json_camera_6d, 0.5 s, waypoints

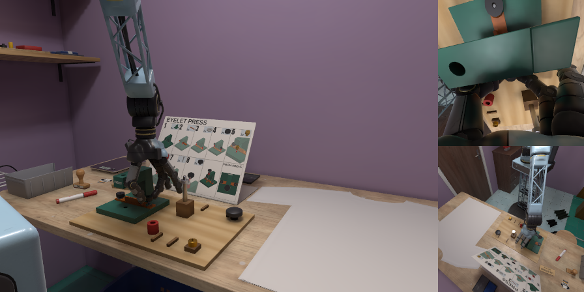R -216 147 905, 0 98 21, 68 -15 72, 22, tips 0 -25 176, 30 98 176, 0 21 178, -30 98 175. Base. Camera 405, 0 -98 -21
{"arm": {"position": [-0.216, 0.147, 0.905], "rotation": [-0.734, -0.142, 0.664, 0.679, -0.148, 0.719], "gripper": 0.022, "thumb": [0.000, -0.025, 0.176], "index": [0.030, 0.098, 0.176], "middle": [0.000, 0.021, 0.178], "ring": [-0.030, 0.098, 0.175]}, "base": [0.000, 0.000, 0.000]}

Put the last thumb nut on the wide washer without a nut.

{"arm": {"position": [-0.216, 0.153, 0.906], "rotation": [-0.734, -0.143, 0.664, 0.679, -0.149, 0.719], "gripper": 0.007, "thumb": [0.000, -0.021, 0.175], "index": [0.030, 0.098, 0.176], "middle": [0.000, 0.015, 0.177], "ring": [-0.030, 0.098, 0.176]}, "base": [0.000, 0.000, 0.000]}
